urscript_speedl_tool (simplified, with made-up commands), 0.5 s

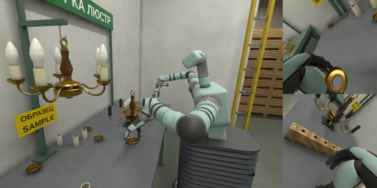R 162 377 1418, 0 100 0, -71 1 -71, 46, tips 13 10 105, 20 68 105, 5 68 106. L -34 402 643, 0 100 -1, 86 0 52, 51, tips 13 -7 105, 20 -71 106, 6 -70 105. Base. Camera 498, 0 24 97, 100 -2 0

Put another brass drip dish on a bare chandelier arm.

right: speedl(in_tool([-0.001, 0.000, 0.001, 0.00, 0.00, 0.00]), a=5)
right: rq_move(109)
right: set_thumb([0.000, 0.000, 0.000])
right: set_index([0.000, 0.000, 0.000])
right: set_middle([0.000, 0.000, 0.000])
left: speedl(in_tool([0.153, 0.147, -0.103, 0.01, 0.00, 0.56]), a=5)
left: rq_move(138)
left: set_thumb([0.003, -0.002, -0.001])
left: set_index([-0.001, 0.002, 0.000])
left: set_middle([0.001, 0.002, 0.000])
set_base([0.000, 0.000, 0.000])
